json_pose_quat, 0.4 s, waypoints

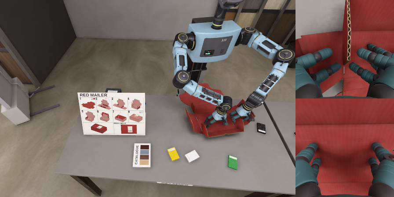R 481 -49 15, 0 0 -100, 0 -100 0, 107, tips 19 -62 131, 19 61 131, -19 62 131, -19 -62 131. L 494 87 43, 0 -14 -99, 0 -99 14, 41, tips 19 28 112, 19 -29 113, -19 -16 119, -19 17 120. Base. Camera 1011 -606 986, -65 10 -75, 16 99 -1
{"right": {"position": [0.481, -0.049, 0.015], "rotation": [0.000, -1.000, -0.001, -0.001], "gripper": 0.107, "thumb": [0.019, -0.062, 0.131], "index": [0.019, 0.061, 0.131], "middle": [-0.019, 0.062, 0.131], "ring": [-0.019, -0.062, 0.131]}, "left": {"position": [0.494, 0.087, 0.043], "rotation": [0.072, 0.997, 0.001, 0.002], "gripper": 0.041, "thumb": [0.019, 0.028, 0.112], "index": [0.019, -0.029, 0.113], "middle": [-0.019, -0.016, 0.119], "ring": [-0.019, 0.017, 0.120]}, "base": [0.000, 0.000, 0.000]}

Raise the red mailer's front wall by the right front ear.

{"right": {"position": [0.481, -0.050, 0.006], "rotation": [-0.001, -1.000, 0.000, 0.000], "gripper": 0.092, "thumb": [0.019, -0.060, 0.132], "index": [0.019, 0.056, 0.132], "middle": [-0.019, 0.058, 0.133], "ring": [-0.019, -0.060, 0.132]}, "left": {"position": [0.496, 0.088, 0.043], "gripper": 0.034, "thumb": [0.019, 0.024, 0.109], "index": [0.019, -0.025, 0.109], "middle": [-0.019, -0.025, 0.109], "ring": [-0.019, 0.024, 0.110]}}
